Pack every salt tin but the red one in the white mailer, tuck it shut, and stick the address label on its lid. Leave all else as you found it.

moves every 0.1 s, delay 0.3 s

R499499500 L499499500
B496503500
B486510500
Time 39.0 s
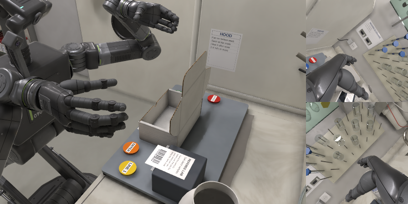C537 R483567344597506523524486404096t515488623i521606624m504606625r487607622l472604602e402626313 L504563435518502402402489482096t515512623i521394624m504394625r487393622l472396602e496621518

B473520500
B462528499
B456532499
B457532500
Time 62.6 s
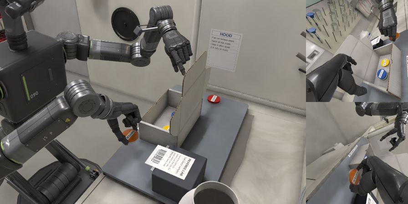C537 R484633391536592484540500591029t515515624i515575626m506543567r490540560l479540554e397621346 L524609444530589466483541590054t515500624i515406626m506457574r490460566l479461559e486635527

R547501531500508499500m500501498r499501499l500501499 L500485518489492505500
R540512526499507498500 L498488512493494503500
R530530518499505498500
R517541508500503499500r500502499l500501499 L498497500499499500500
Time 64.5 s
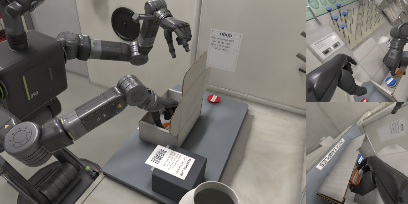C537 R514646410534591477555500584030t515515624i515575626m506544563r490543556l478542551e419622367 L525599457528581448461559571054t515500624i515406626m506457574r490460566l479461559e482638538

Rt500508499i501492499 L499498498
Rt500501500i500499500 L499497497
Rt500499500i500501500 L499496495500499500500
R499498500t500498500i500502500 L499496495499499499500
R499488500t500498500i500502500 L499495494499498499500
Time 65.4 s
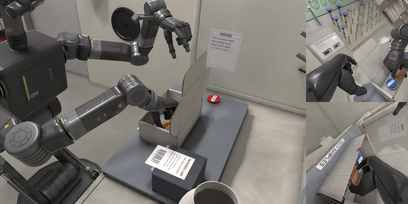C537 R514646410534591477555500583033t514513624i515578626m506544563r490543556l478542551e419621367 L525598455529580448460559570054t515500624i515406626m506457574r490460566l479461559e483638536

R495458495509512493500t501493500m500500506r500500504l500499503e493485491 L499493488499497499500
R495468494510514492500m500500505r500500504l501498504 L500492488499497499500
R494472494511514492500m500500504r500500502l501498503 L500493487499496499500
R494475495511514492500r500500502l501499504 L500492488498496499500
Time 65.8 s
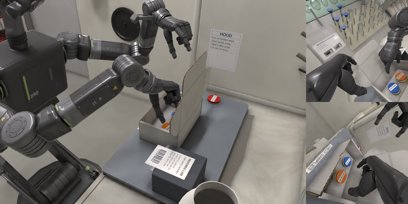C537 R514627409536591479560494580051t514502625i515591626m506544568r490542560l478541553e419613368 L525596451532579448458561567054t515500624i515406626m506457574r490460566l479461559e484637533

R495477495511514491500l500500502 L499493488498497499500
R495478495510515491500m500500501r500499501 L499492488498497498500
R495479495510515492500r500499501l500500501 L500492488499497498500
R494478495511514492500 L500492488499496499500
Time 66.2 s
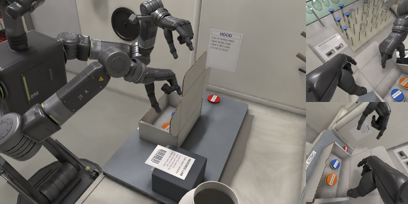C537 R512615407542589485573476564055t515499624i515594626m506544573r490541564l479539558e415611362 L526593446535578448456562564054t515500624i515406626m506457574r490460566l479461559e485635528

R494479495511514492500r500499501 L500493488499497499500
R494479495511514492500 L499493490499497499500
R495479496511515491500 L499494491499497499500
R495479495511515491500 L499495492
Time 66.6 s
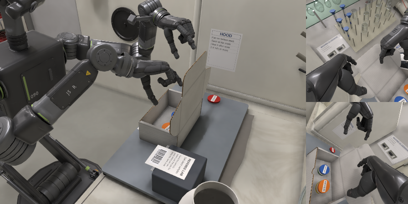C537 R511607406549586488580461546055t515499624i515594626m506544574r490541565l479539559e412611359 L526591442539577449454564562054t515500624i515406626m506457574r490460566l479461559e486634524

R495479495510515492500 L499495493499498499500
R495479495510515492500 L499496494
R495479497510514492500 L499496495499499499500
R495482497509512493500e502496503 L499497497
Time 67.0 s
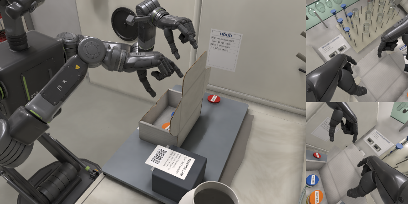C537 R510599404557581490581446522055t515499624i515594626m506544574r490540566l479539560e411611358 L527589437541576449452566559054t515500624i515406626m506457574r490460566l479461559e487632520

R496485497507510494500 L499497497499499500500
R497490498504506496500
hold
hold
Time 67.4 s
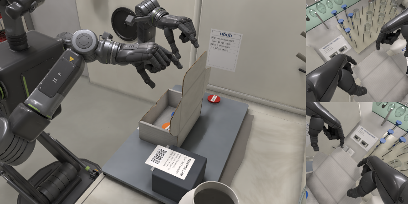C537 R508590402564576490576435495055t515499624i515594626m506544574r490540566l479539560e412610359 L527588435543574449452567557054t515500624i515406626m506457574r490460566l479461559e487631518

R499499500500500500500
R498499500
hold
hold
L498499501
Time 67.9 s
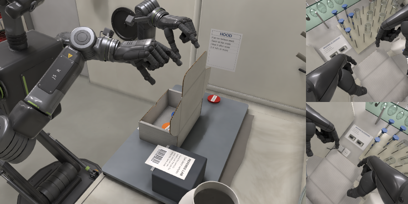C537 R508588402566574489573433488055t515499624i515594626m506544574r490540566l479539560e412609360 L527587435543574449451567556054t515500624i515406626m506457574r490460566l479461559e487631518

hold
hold
hold
R509501495 L508500493
R519503490 L517503487501500499500
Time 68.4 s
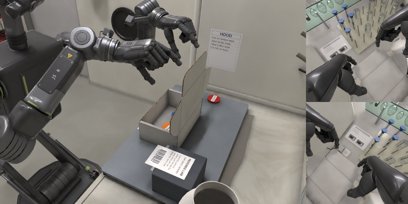C537 R508588402566574489573433488055t515499624i515595626m506544574r490540566l479539560e412609359 L527587435543574449451567556054t515500624i515406626m506457574r490460566l479461559e487632518

R525508487500500501500 L522508483
R522510488 L520511485
R510512495 L508512493
R497511501 L496511501
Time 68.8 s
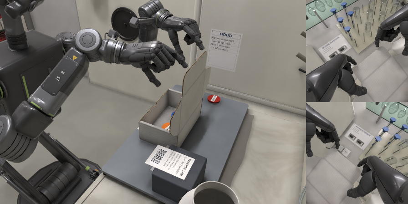C537 R513589399566574489573433488055t515499624i515595626m506544574r490540566l479539560e413610360 L532589432543574449452567557054t515501624i515406626m506457574r490460566l479461559e487631516

R488508506 L487507506
R485507507 L485506507
R486507507i500499500e496504495 L486507507
R486509507e496504495 L487509507
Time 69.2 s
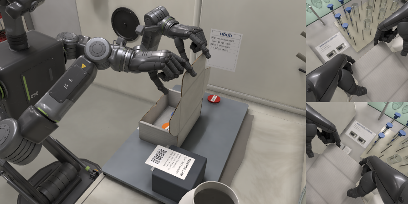C537 R517594397566574489574433488055t515499624i515595626m506544574r490540566l479539560e414613361 L535594429544574449452567557054t515501624i515406626m506457574r490460566l479461559e487634515

R485511507i501497500e496506495 L485511507
R484515508i501495500e496508496 L484514508i500503500m500500501
R485520508e495511495 L484520508i500505500
R487526508i500493502m500499500e495514495 L486525507i500507501
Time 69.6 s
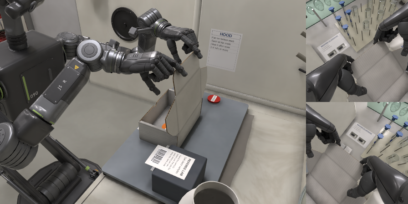C537 R511596401567574489573432488057t515499624i515598625m506544574r490540566l479539560e412615359 L529596433544574449452568556056t515501624i515403625m506457574r490460566l479461559e486638519

R490531506i500492502 L490530504i501508502
R494530504i500491502 L494529502i501509502
R499531501i501486503 L498530500i501513503m500499501
R502528498i501490502m500501500 L502527498i501509501
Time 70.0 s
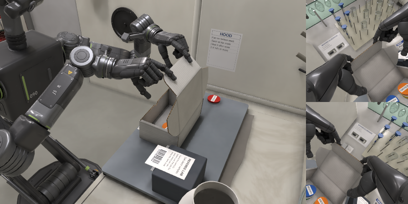C537 R504603404567573489572432488058t515499624i515601624m506543574r490540566l479539560e410619357 L522603437545573449452568556057t515501624i514399624m506457574r490460566l479461559e484643524

R504523496 L504521497i500507501
R503517496 L504515498
R496502497 L499501504i500502500
R487490497500501500500i500497500e494492494 L495488511i500499500
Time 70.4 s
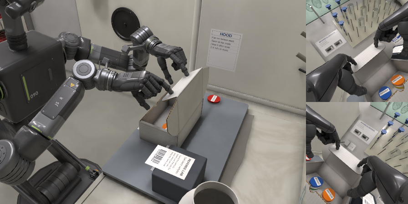C537 R504613405567574489573432488054t515499624i515594626m506543574r490540566l479539560e409626356 L522613437544574449452567556054t515501624i515407626m506457575r490460566l479461559e480651528

R479480491500501498500i499499500 L495479521498500498500i500496500
R477479482500500496500i499501500 L501478528497500497500i500495500
R480481472499500494500i499502500 L512480530496500496500i500496499
R488482464499500493500i500502499 L523480527494500495500
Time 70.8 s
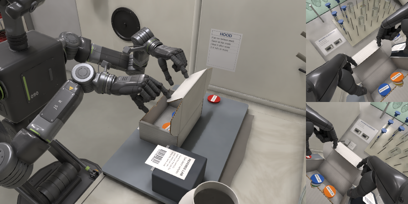C537 R502614403567574489573432488052t515499624i516589626m506544574r490540566l479539560e407627355 L522614439544574449452567556052t515501624i515411626m506457575r490460566l479461559e479652530

R500485457498500491500i500503499 L536485520493500494500
R512489452498500490500i500503499e476507487 L546489513492500493500
R521492451498500489500i500503500e483509492 L551492506491500493500
R525493456499500489500e492509497 L549493501492500493500
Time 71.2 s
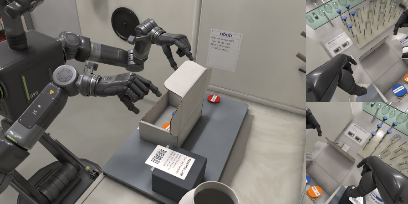C537 R496607394572568488567427489053t515499624i515591626m506544574r490540566l479539560e398627348 L527607450548568445456573552054t515501624i515407625m506457575r490460566l479461559e478650539

R525496470499500492500 L538495493494500494500
R521497484499500495500 L525497489496499496500
R512498495 L511498491
hold
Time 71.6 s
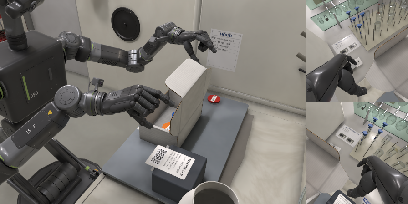C537 R505603373582556486555417491055t515499624i515595625m506544574r490540566l479539560e391630344 L550603452554556437464583543054t515501624i515406625m506457575r490460566l479461559e478649537

R499498500500500499500 L498498499
R498499500
hold
hold
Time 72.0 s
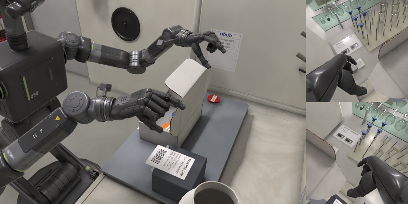C537 R510603370583554486553416491055t515499624i515595626m506544574r490540566l479539560e393631346 L555602449555553436465585541054t515501624i515406625m506457575r490460566l479461559e480649533

hold
L499499500
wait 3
R507499498 L505499494
R516499497 L511499488500501500500
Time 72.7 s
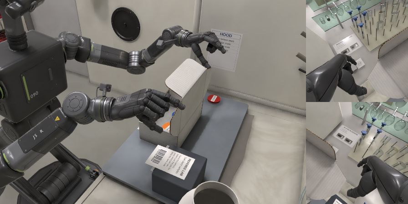C537 R510603370583553486553415491055t515499624i515595626m506544574r490540566l479539560e393631346 L555603449555553436465585541054t515501624i515406625m506457575r490460566l479461559e480649532

R522500495 L515500482
R523500495500501499500 L516500481
R521499495 L515499483
R516498497 L511499486499500499500
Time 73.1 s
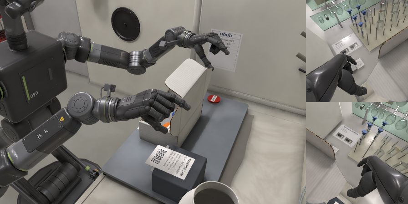C537 R514603369583553486553415491055t515499624i515595626m506544574r490540566l479539560e395631347 L558603446555554436466584541054t515501624i515406625m506457575r490460566l479461559e481648530

R506499502 L501499492
R497500508 L492501497
R492501511 L486501500500500500500
R491501511e498502499 L485501501
